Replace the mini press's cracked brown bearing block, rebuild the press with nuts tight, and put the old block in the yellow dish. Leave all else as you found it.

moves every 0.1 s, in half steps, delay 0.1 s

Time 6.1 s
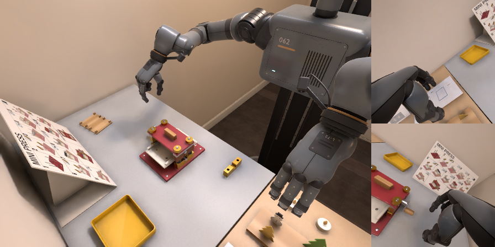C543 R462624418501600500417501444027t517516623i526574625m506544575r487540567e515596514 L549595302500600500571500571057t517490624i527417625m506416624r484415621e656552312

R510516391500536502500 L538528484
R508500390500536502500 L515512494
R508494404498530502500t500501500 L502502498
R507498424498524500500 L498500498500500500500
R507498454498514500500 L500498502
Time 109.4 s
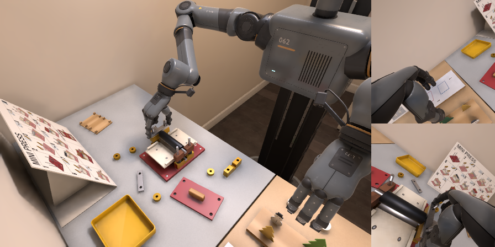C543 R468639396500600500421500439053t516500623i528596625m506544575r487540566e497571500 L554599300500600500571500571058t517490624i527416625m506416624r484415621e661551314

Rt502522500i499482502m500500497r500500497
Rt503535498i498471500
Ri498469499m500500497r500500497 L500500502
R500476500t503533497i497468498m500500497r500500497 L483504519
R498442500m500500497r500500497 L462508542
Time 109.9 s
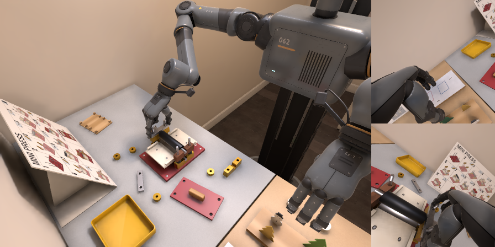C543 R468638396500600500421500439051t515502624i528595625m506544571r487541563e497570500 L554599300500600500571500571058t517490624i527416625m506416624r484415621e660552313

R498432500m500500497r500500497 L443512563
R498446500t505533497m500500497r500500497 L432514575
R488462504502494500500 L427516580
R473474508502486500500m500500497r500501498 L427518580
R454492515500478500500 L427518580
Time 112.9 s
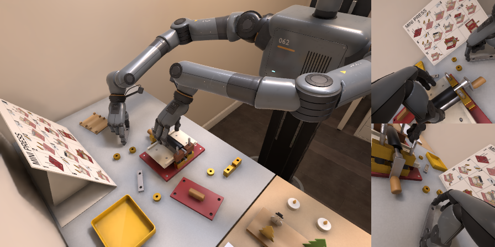C543 R428658408500600499491499400052t517502624i528595625m506545563r486543556e492585489 L478636383500600500571500571058t517490624i527416625m506416624r484415621e567572347

hold
Rt503522500i498479501 L500516500t500496500i500504500m500504500r500504500
R500498500t501505501i500495501 L498534500t500495500i500505500m500505500r500505500
Rt500499500i500501500 L498538500m500505500r500505500
R500494500t500499500i500501500 L500532500t500496500i500505500m500505500r500505500
R500476500t500499500i500502500 L500518500t500496500i500505500m500505500r500505500
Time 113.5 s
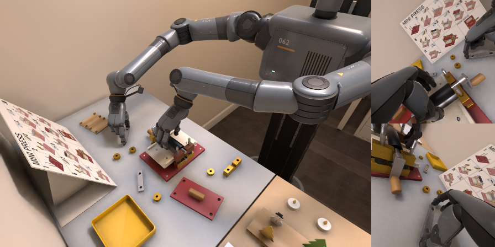C543 R428658408500600499491499400055t517500624i528597625m506545563r486543556e492584489 L478642383500600500571500571049t517486624i526421625m506421624r485421621e567575349

R500458500t500498500i500502500 L502506500t500496500i500505500m500505500r500505500
R500460500t500492500i500506500m500499503r500499502 Lt500496500i499506500m500505500r500505500
R502474500t501488498i501507499m500500506r500498506 Lt500496500i499506500m500505500r500505500
R500488500m500500506r500497506 Lt500496500i499506500m500505500r500505500
R498496500t500495499m500500506r500498507 Lt500495500i499506500m500505500r500505500
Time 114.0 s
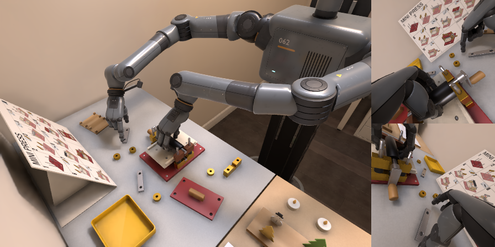C543 R429650408500600499491499400068t517490623i529605624m506545568r487541560e492581490 L478644383500600500571500571034t517480624i526430625m506429624r485429621e567576349

Rm500499505 Lt500495500i499506500m500505500r500505500
Rm500499504r500500503 Lt500495500i500502500m500505500r500505500
Rr500500502 Lt500499499i500503499m500500499r501506500
Lt500489498i499508498m500502499r500502499
Rm500500501 Lt501479494i499513496m500504498r500504499
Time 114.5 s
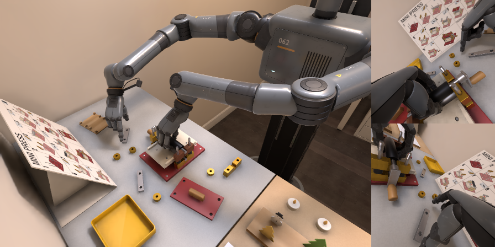C543 R428650408500600499491499400071t517487622i529605624m506544574r487540567e492581490 L478644383500600500571500571026t517477624i525435625m506433624r486435622e567576349

Lt502473491i499516495m500507498r500504498
hold
Lt503474492i499517495m500508498
R502498500 Lr500504499
L502496502
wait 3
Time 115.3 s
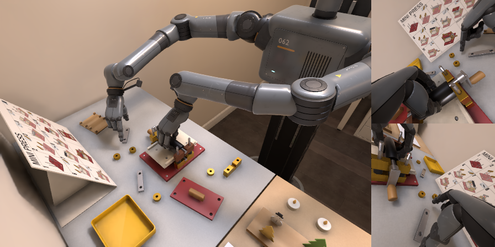C543 R428650408500600499491499400071t517487622i529605624m506544575r487540567e492581490 L478644383500600500571500570024t517475623i525435625m506434624r486434621e567576349

L500494502
L500490502
L502476502
L502460500e499488496
L502450500e499484496
L502444498e501480494
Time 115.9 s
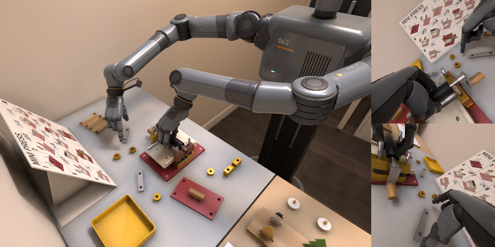C543 R428650408500600499491499400071t517487622i529605624m506544575r487540567e492581490 L478639383500600500571500570024t517475624i525435625m506435625r486434621e567573348

L504422497
L505402495
L508394489
L515394482
L522396472
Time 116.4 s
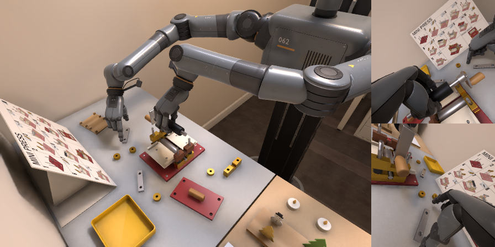C543 R428650408500600499491499400071t517487622i529605624m506544575r487540567e492580490 L479617381500600500571500571024t517475624i525435625m506435625r486435621e569562344

R506494497 L527400464
R519480489500506500500 L534410455
R536464481500516500500 L540418445e540474454
R556448469500524500500 L549428436
R571438461500528500500 L554438429
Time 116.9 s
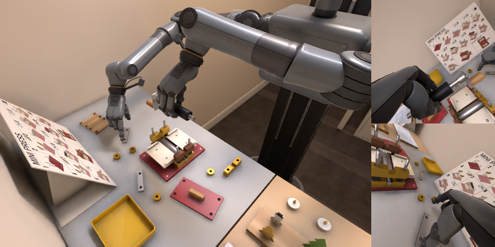C543 R433645405500600499483499402071t517487622i529605624m506544575r487540567e494574495 L488593369500600500571500571024t517475624i525435625m506435625r486435621e579553332

R580436456500528500500 L557450425
R582440453498530500500 L559460422
R584448451498532500500 L559474418
R586454451500532498500 L560482416
R587460449498532498500 L560492416
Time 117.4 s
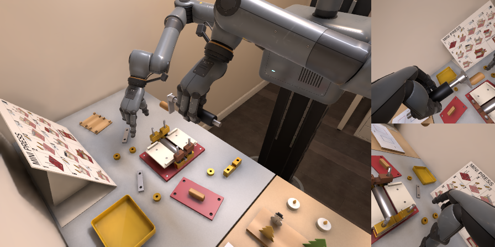C543 R455630393500600500456500410071t517487622i529605624m506544575r487540567e496565498 L503584348500600500571500571024t517475624i525435625m506435625r486435621e598551317

R589470448498530500500 L563498418
R591484448500530500500e476546463 L563506418
R591498448500532498500e472560450 L561512418
R588518450500532498500e472572437 L559522418
R580534454500530500500 L557528421
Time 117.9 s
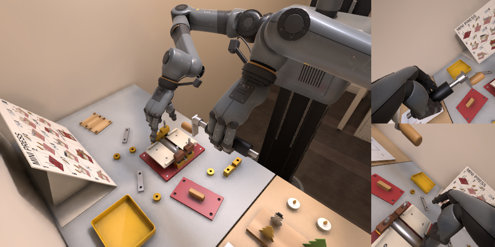C543 R479625379500600500432500427071t517487622i529605624m506544575r487540567e490578487 L520586325500600500571500571024t517475624i525435625m506435625r486435621e621555308

R563540464500524500500 L554538425
R543536477500516500500 L550544432
R521522491500508500500 L539548452
L522542472
L509524491
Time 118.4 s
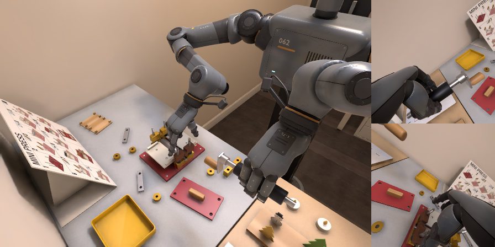C543 R491633372500600500421500439071t517487622i529605624m506544575r487540567e489590476 L533599308500600501571499571024t517475624i525435625m506435625r486435621e638560307

L502504500
R501500504 L500494502498500500500
hold
hold
hold
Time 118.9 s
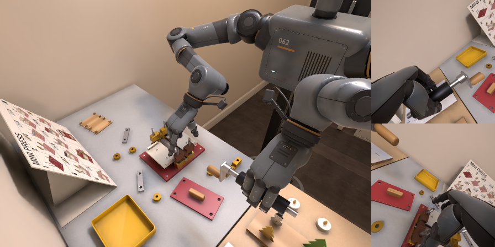C543 R491634372500600500421500439071t517487622i529605624m506544575r487540567e489590477 L533602307500600500571500571024t517475624i525435625m506435625r486435621e638561307

hold
hold
R500500502 L501492504
hold
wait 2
R501516504
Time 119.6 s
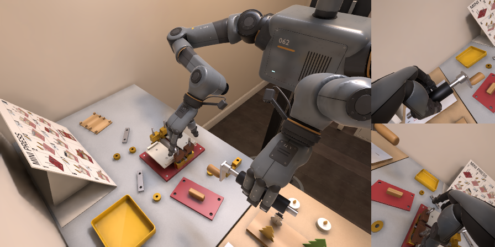C543 R491634372500600500421500438071t517487622i529605624m506544575r487540567e489590477 L533601307500600500571500571024t517475624i525435625m506435625r486435621e638561307

R501534506 L500494502
R501538504
R500532502
R502520502
R502506502
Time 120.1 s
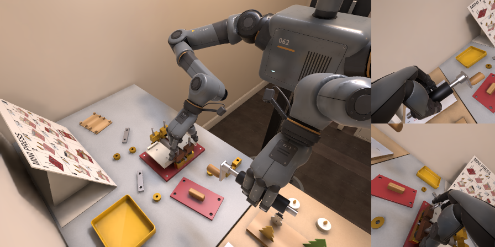C543 R490642373500600500421500438071t517487622i529605624m506544575r487540567e490593478 L533601307500600500571500571024t517475624i525435625m506435625r486435621e638561307

hold
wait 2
Lt504474492i499517494m500507497r500503499
hold
R502498500
hold
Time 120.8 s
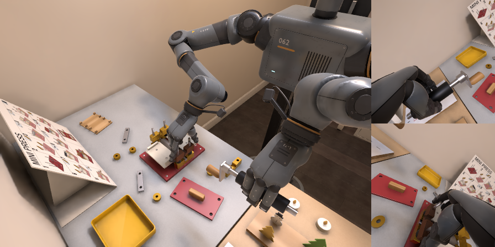C543 R491642373500600500421500439071t517487622i529605624m506544575r487540567e490594478 L533601307500600500571500571024t518475624i525435625m506435624r486435621e638561307

hold
R500498502
Rt500505502i500498501
Rt500510502i499492501 L500494502
Rt500513501i499489501
Rt500512500i500497500
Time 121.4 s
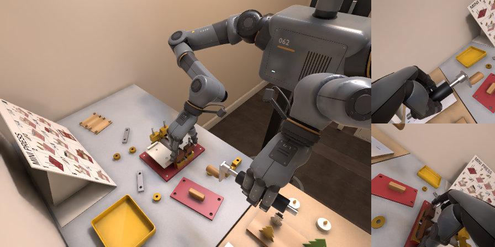C543 R490642373500600500421500439058t517497624i528598626m506544575r487540567e490593477 L533601307500600500571500571024t518475624i525435625m506435624r486435621e638561307

Ri501505498
Rt500507502i499493502m500500499r500500499
Rt501518502i499479503m500500497r500500497
Rt501528500i497470502
Ri498473502m500500497r500500497
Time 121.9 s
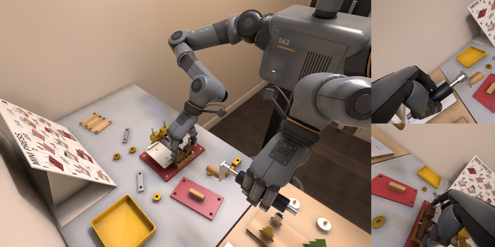C543 R491642373500600500421500439052t516501624i528595626m506544572r487540564e490594477 L533601307500600500571500571024t518475624i525435625m506435624r486435621e638561307

R500496502t502529499i498473501m500500497r500500497
R501492504m500500497r500500497
R500476502t503529499i498473500m500500497r500500497
R500458502i498474500m500500497r500500497
R500440502
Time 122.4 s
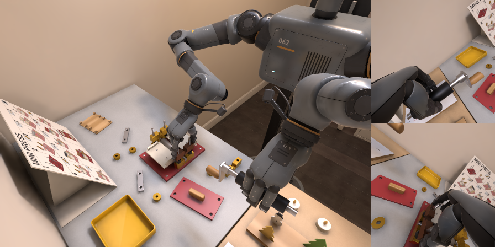C543 R491638373500600500421501439052t515501624i528595626m506544568r487540560e490592477 L533601307500600500571500571024t518475624i525435625m506435624r486435621e638561307

R500432502m500500497r500501498e491468495
R500430502e491466495 Lt502474492r500502500
R498434498498502500500e491470495
R488450488498506498500t504529499m500501498r500501499
R477472471495512495500
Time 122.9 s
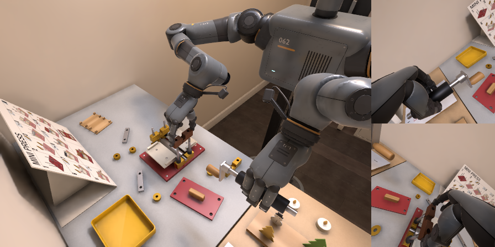C543 R489622372500600500420500440052t514502624i528595626m506544565r487541558e487585475 L533601307500600500571500571024t517475624i525435625m506435624r486435621e638560307

R460494449493520493500
R447508431491526493500 L502496500
R442518424489528494500
R440524424487530496500
R443526428487530496500e506520430
